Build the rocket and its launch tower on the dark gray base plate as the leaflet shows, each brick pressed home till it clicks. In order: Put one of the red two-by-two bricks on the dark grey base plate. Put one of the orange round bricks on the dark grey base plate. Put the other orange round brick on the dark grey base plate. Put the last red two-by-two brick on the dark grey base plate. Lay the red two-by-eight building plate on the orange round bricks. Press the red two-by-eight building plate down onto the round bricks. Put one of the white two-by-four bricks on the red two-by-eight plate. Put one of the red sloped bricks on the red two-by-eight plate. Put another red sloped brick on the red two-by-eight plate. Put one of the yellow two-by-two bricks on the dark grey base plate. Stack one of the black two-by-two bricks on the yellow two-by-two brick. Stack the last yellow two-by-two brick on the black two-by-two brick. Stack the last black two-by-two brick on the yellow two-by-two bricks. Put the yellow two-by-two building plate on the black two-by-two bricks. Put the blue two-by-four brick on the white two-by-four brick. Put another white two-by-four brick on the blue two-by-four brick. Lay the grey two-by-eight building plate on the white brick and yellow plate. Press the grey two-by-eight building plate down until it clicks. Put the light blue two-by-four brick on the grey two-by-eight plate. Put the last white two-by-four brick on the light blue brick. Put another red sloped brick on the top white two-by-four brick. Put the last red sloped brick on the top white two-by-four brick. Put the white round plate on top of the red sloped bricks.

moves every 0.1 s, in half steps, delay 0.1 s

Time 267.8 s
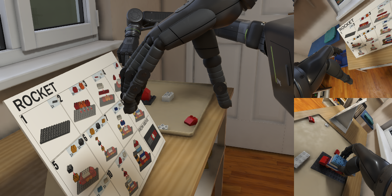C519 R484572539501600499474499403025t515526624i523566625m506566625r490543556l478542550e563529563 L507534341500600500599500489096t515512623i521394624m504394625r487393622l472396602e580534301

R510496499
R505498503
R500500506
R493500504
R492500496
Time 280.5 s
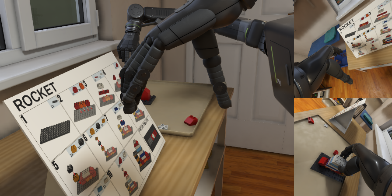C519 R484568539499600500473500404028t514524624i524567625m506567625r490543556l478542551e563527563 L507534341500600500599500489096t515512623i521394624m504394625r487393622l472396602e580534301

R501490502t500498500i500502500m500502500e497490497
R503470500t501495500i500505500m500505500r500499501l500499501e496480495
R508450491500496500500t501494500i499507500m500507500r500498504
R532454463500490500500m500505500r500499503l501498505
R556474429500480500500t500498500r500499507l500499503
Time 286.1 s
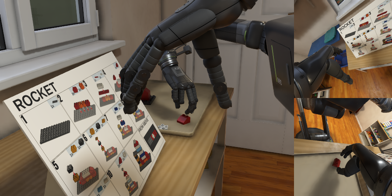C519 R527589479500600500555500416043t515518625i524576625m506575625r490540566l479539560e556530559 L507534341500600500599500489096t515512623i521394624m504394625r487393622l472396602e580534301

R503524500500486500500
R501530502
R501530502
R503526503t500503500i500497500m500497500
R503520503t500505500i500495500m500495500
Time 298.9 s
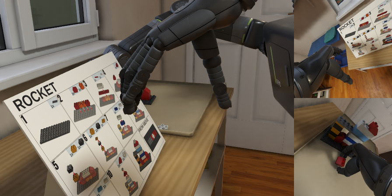C519 R478597516500600500532500595039t515520624i524573625m506574625r490540566l479539560e533521529 L507534341500600500599500489096t515512623i521394624m504394625r487393622l472396602e579534301

R503504503t500504500i500495500m500495500
Rt500504500i500495500m500495500
Rt500505500i500495500m500495500
R503500503t500506498i499497499m500498499
R503498503t501519495i498492498m500493497r500500498l500500498
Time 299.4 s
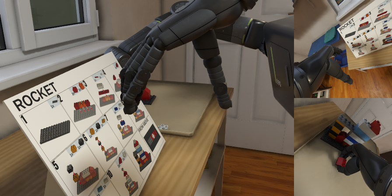C519 R478599517499600500532500595029t515523625i524567626m506567626r490540566l479539560e533521529 L507534341500600500599500489096t515512623i521394624m504394625r487393622l472396602e579534301

R503480503t503531489i498487495m499487494r500500497
R503452503t504534487i498484494m499485493l500500497e507472499
R501416502500498500500i498483494m499484493r500500497e515456503
R503394500500496500500r500500497l501500498e520444502
R503380500m500484494l501501498e519440497
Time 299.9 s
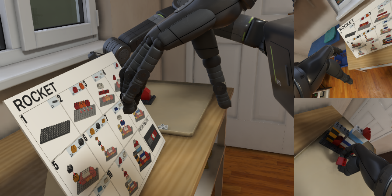C519 R478589517500600500531500595025t515526624i523566625m506567625r490540562l479539556e534517530 L507534341500600500599500489096t515512623i521394624m504394625r487393622l472396602e580534301

R503380503499496498500r500500497l501501498
R501376510500494500500
R504382523500494500500r500501497l500500498
R505404553500494500500
R507432583500494500500l500500498e534472531
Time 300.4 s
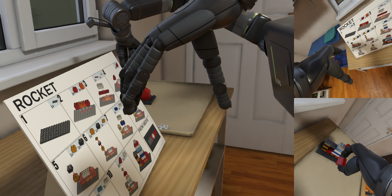C519 R478561519500600500527500596025t515526624i524566625m507567625r491541558l479540553e540504531 L507534340500600500599500489096t515512623i521394624m504394625r487393622l472396602e580534301

R507472601
R507502601503496500500r499501499l500501499
R506528576
R503536544
R501530517500498500500r500501499l500501499
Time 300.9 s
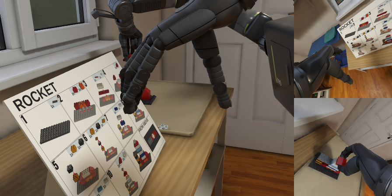C519 R480558539500600501524499597025t515526624i524566625m507567625r490542557l478541552e547502540 L507534341500600500599500489096t515512623i521394624m504394625r487393622l472396602e580534301

R502520506
hold
R503502500
hold
hold
hold
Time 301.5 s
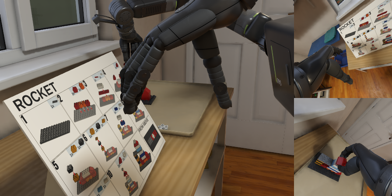C519 R480562540500600500524500597025t515526624i524566625m507567625r490542556l478542551e548504542 L507534341500600500599500489096t515512623i521394624m504394625r487393622l472396602e580534301

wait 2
R510506499500504500500
R514512498500508500500
R512514498
R503510500500502500500
R500500506
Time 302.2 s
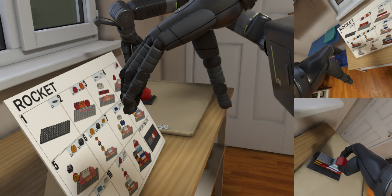C519 R481564540500600501527499596025t515526624i524566625m507567625r490542556l478542551e548505542 L507534341500600500599500489096t515512623i521394624m504394625r487393622l472396602e580534301

R501494510
R502494506
R502498499
R502508496
R500516497
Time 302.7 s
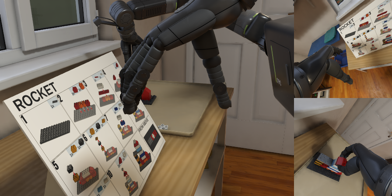C519 R481564540500600501527499596025t515526624i524566625m507567625r490542556l478542551e548505542 L507534341500600500599500489096t515512623i521394624m504394625r487393622l472396602e580534301

R501518502
R503520500
R503524500e496504498
hold
R501516502497504497500
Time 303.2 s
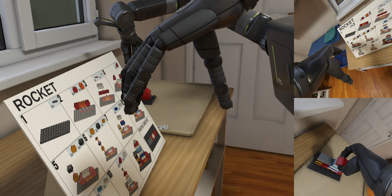C519 R481565540499600501527499596025t515526624i524566625m507567625r490542556l478542551e547506542 L507534340500600500599500489096t515512623i521394624m504394625r487393622l472396602e580534301

R501506502497508497500
R501504502
hold
hold
hold
R501496502
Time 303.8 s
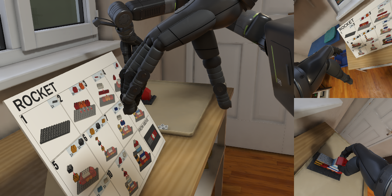C519 R481564540500600501530499595025t515526624i524566625m507567625r490542556l478542551e546505541 L507534341500600500599500489096t515512623i521394624m504394625r487393622l472396602e580534301

R501488502
R500488503
R500490503498498501500
R507502499
R514510498
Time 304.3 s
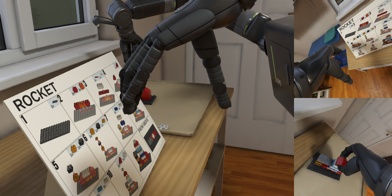C519 R480563540501600500530500595025t515526624i524566625m507567625r490542556l478542551e547505541 L507534341500600500599500489096t515512623i521394624m504394625r487393622l472396602e580534301

R510514497
R503510500
R500502506500500500500
R499496508
R502498506
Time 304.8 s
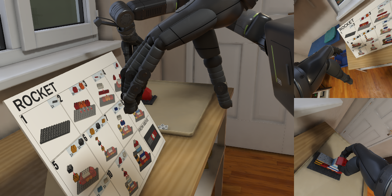C519 R481564540500600500529500596025t515526624i524566625m507567625r490542556l478542551e547505542 L507534341500600500599500489096t515512623i521394624m504394625r487393622l472396602e580534301

R502500499
R502508496
R502514499
R501518502
R501522502
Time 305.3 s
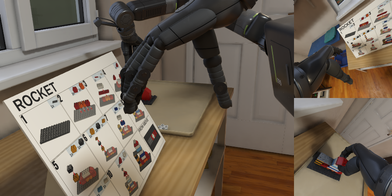C519 R481565540500600500529500596025t515526624i524566625m507567625r490542556l478542551e547506542 L507533341500600500599500489096t515512623i521394624m504394625r487393622l472396602e580534301

R503520500
R503520500
R501512502
R500502503
hold
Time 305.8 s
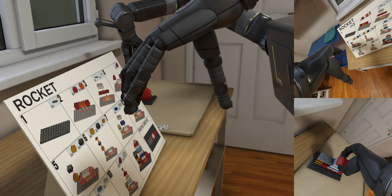C519 R481565540499600501529500596025t515526624i524566625m507567625r490542556l478542551e547506543 L507534340500600500599500489096t515512623i521394624m504394625r487393622l472396602e580534301

R501502502
hold
hold
R501500502t502517495i499491498m499492497e500496497
Rt499500500i500499500m500499500e500496497
Rt500499500i500501500m500501500
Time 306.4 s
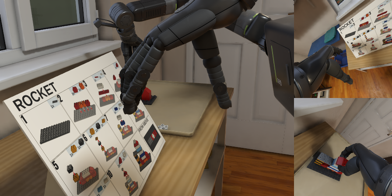C519 R481565540500600500529500596026t515526624i524566625m507567625r490542556l478542551e547506542 L507534341500600500599500489096t515512623i521394624m504394625r487393622l472396602e580534301

R501498502t500499500i500502500m500502500
Rt500499500i500502500m500502500
R501492502t500498500i500503500m500502500
R503472500t501493500i500507500m500507500r500500503l501498502
R503456500t501494500i500506500m500506500r500499503l500499503
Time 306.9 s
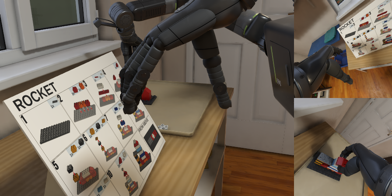C519 R481565540500600500529500596033t514522624i524570625m507570625r490542556l478542551e547506542 L507534341500600500599500489096t515512623i521394624m504394625r487393622l472396602e580534301

R503460500t500496500r500498507l501498506
Rm499501500r500500504l500499504
Rr500500504
Rt500501500r500500502l500500502
Rr500500502
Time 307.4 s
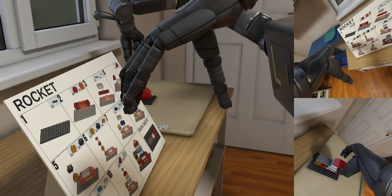C519 R481559540500600500529500596043t515517624i524575625m506576625r490541563l478540557e548503542 L507534341500600500599500489096t515512623i521394624m504394625r487393622l472396602e580534301

Rr500500502
Rl500500501
Rt500497501i499505501m500496498
Rt500488502i497515502m499481487
Rt500478501i495520501m499473471r500499501
Rt500476498i494523497m500475457l501500501
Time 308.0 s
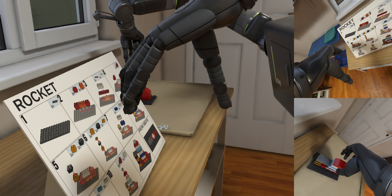C519 R481559540500600500529500596049t515510626i522586627m505562617r490541565l478540559e548503542 L507534341500600500599500489096t515512623i521394624m504394625r487393622l472396602e580534301

Rt500482497i494516497m501489467
Rm501496481
Rm501499493
hold
R503496500t500502501i500498501
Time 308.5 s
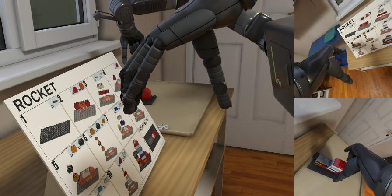C519 R481559540500600500529500596071t515488623i515605624m506544575r490540566l479540560e548503542 L507534341500600500599500489096t515512623i521394624m504394625r487393622l472396602e580534301

R506480492500496500500t500508501i500492501
R512466477500490500500t500511501i500488501
R523470444500482500500t500513501i500488498e513472494
R536490415500474500500i500488491e510476494
R544510394500466500500i500487484e508480494
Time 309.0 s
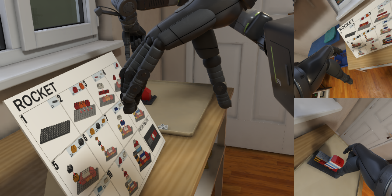C519 R484555533500600500522500598050t515501626i515590624m507544575r490540566l479540560e549501541 L507533341500600500599500489096t515512623i521394624m504394625r487393622l472396602e580534301

R546520390500462500500t500501497i501489485e504486492
R546522390499456498500t500505493i500497493e500486487
R546522390499454498500t501510485i501497497e494490484
R546522390497452500500t501511484e490490479
R545524392497452500500t500508491i500500499e485490473
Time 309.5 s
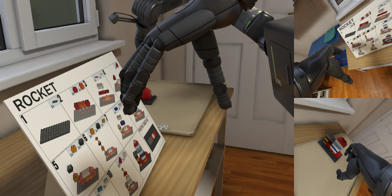C519 R494559507500600501488499599033t516512615i516577608m507544575r490540566l479540560e550497539 L507534341500600500599500489096t515512623i521394624m504394625r487393622l472396602e580534301

R546528393499450498500t499504501i500494499m500500498r500500499l500500499
R544532394499450498500t500500499i500499500m500500499r499500500l500499500
R544540397499452498500t500501498i500498499r499500500
R542548401497454500500t501508495i501494498m500500498r500500498l500500498
R539564410498456501500t500499498i500502500m500500501r501500500l501500500e462514449
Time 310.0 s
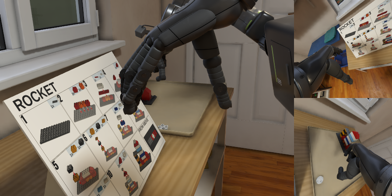C519 R504567482500600501450500587026t516518608i517573607m507544574r490540566l479539559e545495531 L507534341500600500599500489096t515512623i521394624m504394625r487393622l472396602e580534301

R534578422498460501500t500499499l500500501e459524448
R523588447499466498500t500497500r500500501e460538458
R514590470499472498500e465542474
R507576489498480501500
R506558498498488501500
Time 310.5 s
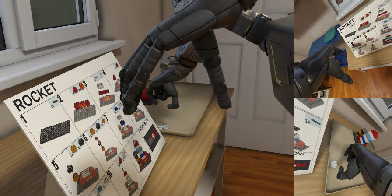C519 R509587467500600500428500569026t516518607i516575607m507544574r490540566l478539560e536502520 L507534341500600500599500489096t515512623i521394624m504394625r487393622l472396602e580534301

R501532502
R501514502
hold
hold
hold
R500506503
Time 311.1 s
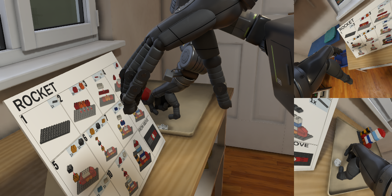C519 R510593467500600500425500566026t516518607i516576607m507544574r490540566l478539560e533507519 L507534341500600500599500489096t515512623i521394624m504394625r487393622l472396602e580534301

R497516503
R497528503500498500500
R498532501
R500532500
R500528500500500500500
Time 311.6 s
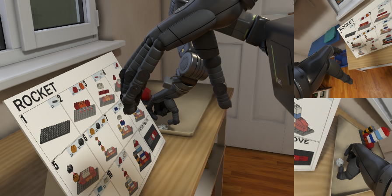C519 R509598467500600500425500566026t516518607i516576607m507544574r490540566l478539560e532510519 L507534341500600500599500489096t515512623i521394624m504394625r487393622l472396602e580534301

R501522502
R501514502t500503500i500498501
R501508502t500505500i500496501
Ri500495500
Rt501503500i501495500
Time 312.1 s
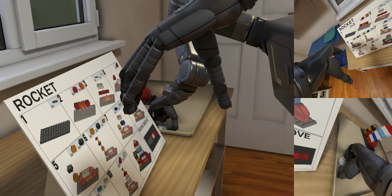C519 R509603467500600500425500566021t516522607i516573608m507544574r490540566l478539560e530513517 L507534341500600500599500489096t515512623i521394624m504394625r487393622l472396602e580534301

Ri501495500
Ri501495500
Rt500503500i500495500
Rt500500499i500499499
Rt500503498i500497498m500500498r500500499l501500498
Rt500506498i501494497m500500497r500500497
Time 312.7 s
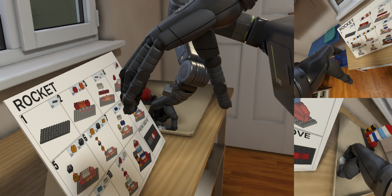C519 R509603467500600500425500566016t517524606i517567608m507544574r490540566l478539560e530514517 L507534341500600500599500489096t515512623i521394624m504394625r487393622l472396602e580534301

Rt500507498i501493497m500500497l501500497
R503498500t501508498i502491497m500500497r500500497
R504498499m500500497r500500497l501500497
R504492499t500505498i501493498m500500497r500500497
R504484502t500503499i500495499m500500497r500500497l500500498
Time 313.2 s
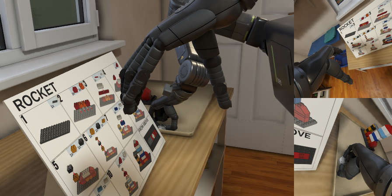C519 R509603467500600500425500566015t517525607i518567608m507544569r490540561l479539556e530514517 L507534341500600500599500489096t515512623i521394624m504394625r487393622l472396602e580534301

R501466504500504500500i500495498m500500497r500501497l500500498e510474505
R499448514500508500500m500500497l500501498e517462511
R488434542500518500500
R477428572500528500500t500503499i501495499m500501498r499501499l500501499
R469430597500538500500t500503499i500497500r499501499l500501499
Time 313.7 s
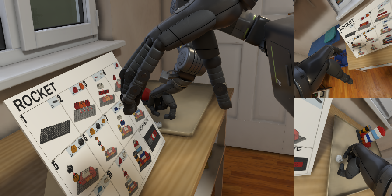C519 R508593471500600500430500571010t517528606i518562606m507544565r490541558l479540553e533508520 L507534340500600500599500489096t515512623i521394624m504394625r487393622l472396602e579534301

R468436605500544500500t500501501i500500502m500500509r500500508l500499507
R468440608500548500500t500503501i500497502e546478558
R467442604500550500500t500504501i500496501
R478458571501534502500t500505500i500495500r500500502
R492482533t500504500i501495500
